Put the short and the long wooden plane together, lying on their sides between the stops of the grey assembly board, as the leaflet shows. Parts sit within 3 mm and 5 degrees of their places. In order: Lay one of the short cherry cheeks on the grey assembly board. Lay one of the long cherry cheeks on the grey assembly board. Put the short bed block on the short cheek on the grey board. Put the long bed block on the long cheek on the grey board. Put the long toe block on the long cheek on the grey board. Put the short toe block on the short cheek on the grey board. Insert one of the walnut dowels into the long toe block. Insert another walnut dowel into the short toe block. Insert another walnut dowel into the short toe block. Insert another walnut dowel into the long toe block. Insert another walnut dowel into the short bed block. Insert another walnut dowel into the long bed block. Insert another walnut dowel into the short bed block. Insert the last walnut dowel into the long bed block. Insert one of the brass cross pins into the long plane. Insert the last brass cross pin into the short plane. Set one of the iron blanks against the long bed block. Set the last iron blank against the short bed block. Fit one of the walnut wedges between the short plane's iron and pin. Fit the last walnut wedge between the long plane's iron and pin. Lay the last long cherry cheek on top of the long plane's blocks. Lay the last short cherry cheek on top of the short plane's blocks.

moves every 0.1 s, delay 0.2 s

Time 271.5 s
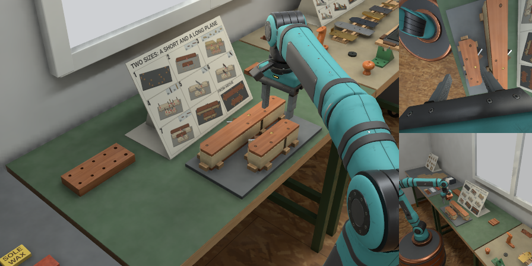C536 R552678513500600500426500567067

done
